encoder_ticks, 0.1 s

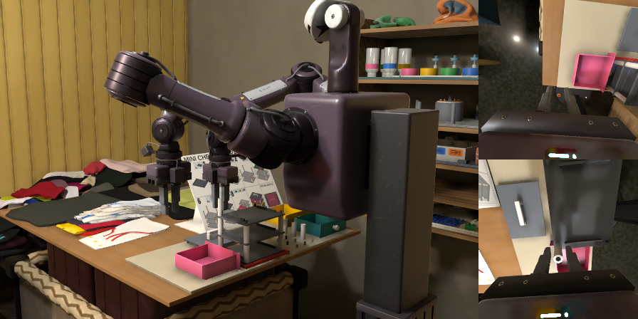R joints 115 6 -115 92 -67 24 85, 465 17 170, -1 0 -100, -100 0 1, 29. L joints 133 53 -128 122 -76 20 -27, 411 242 211, 0 0 -100, 0 -100 0, 22. Torso joints 784. Base. Camera -620 990 554, 71 -69 -17, -70 -72 0
3352,2116,742,3091,1284,2322,3019,29,3566,2655,597,3435,1182,2276,1738,22,784,0,0,2048

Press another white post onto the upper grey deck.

3352,2115,741,3090,1284,2322,3018,29,3566,2655,597,3435,1182,2276,1738,22,785,0,0,2048
